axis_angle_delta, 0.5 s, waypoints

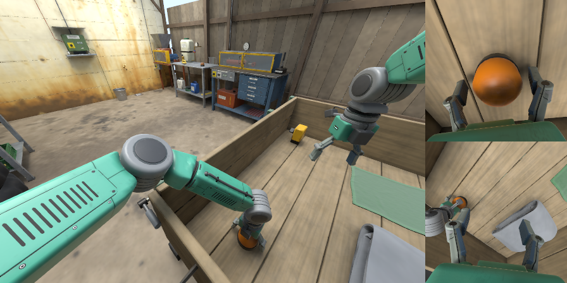R 456 -363 913, 0 0 -100, -17 -98 0, 90. L 368 -133 589, 0 0 -100, -64 -77 0, 105. Base. Camera 131 -3 1210, 82 1 -58, 1 -100 0

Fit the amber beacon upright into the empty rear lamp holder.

right position: 0.0 0.0 0.0
left position: 0.0 -0.1 0.1; gripper: 6.8
base: 0.0 0.0 0.0
